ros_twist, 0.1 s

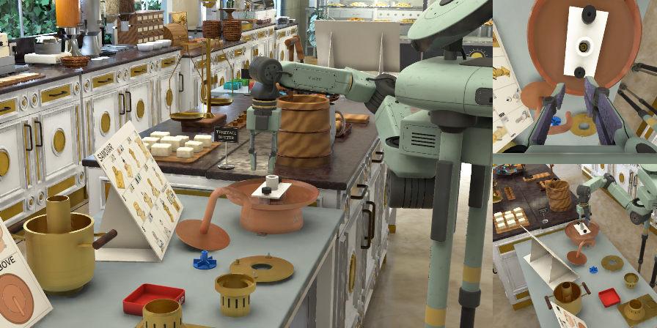R 628 12 188, 2 1 -100, -92 -39 -2, 34. Base. Camera -338 1616 668, 52 -82 -25, -84 -54 0

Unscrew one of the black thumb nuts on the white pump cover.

twist: {linear: {x: -0.011, y: -0.029, z: -0.033}, angular: {x: -0.04, y: 0.05, z: -0.89}}
gripper: {position: 0.034}
cmd_vel: {linear: {x: 0.000, y: 0.000}, angular: {z: 0.00}}
